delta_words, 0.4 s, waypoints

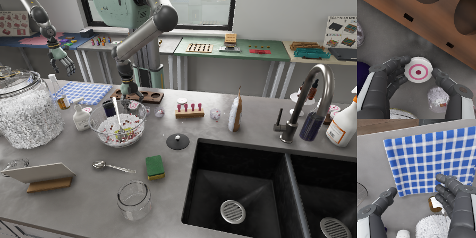R -707 541 1183, 0 100 0, 97 0 -26, 78, tips 0 -50 145, 23 46 147, 0 46 147, -23 47 147. L -277 665 989, 1 100 -1, 97 -1 23, 53, tips 0 40 145, 23 -20 146, 0 -31 146, -23 -24 147. Base. Camera 1597, -2 62 79, 100 3 0

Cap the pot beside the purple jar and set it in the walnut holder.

R right 0 tipaway 0 open 1t500500500i500500500m500500500r500500500 L left 14 up 60 away 1 close 15t500466490i500517494m500518495r500520494 B500500500
